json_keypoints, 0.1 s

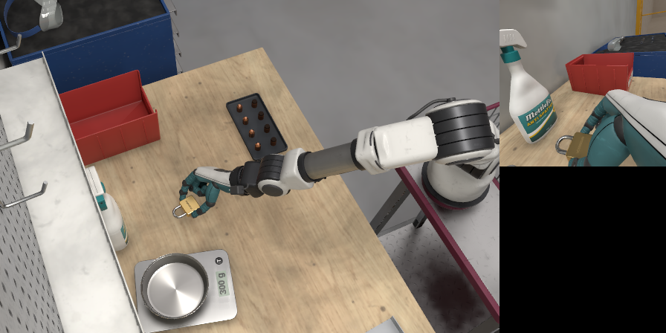R 949 -249 101, 65 14 -74, 22 -98 0, 21, tips 15 22 124, 15 71 125, 7 45 63, -10 43 56. Camera 1106 343 1300, -23 -45 -86, -91 41 3
{"arm": {"points": [870.3, -266.4, 190.6, 944.4, -229.2, 101.4, 953.2, -269.2, 101.5], "thumb": [14.9, 22.0, 124.1], "index": [14.5, 71.1, 125.3], "middle": [6.6, 44.9, 63.1], "ring": [-10.1, 42.6, 55.8]}}

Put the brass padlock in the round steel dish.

{"arm": {"points": [899.7, -229.9, 193.4, 972.9, -192.9, 104.8, 980.6, -217.6, 104.7], "thumb": [17.0, 42.8, 118.5], "index": [17.8, 49.3, 119.3], "ring": [-10.1, 42.6, 55.7]}}
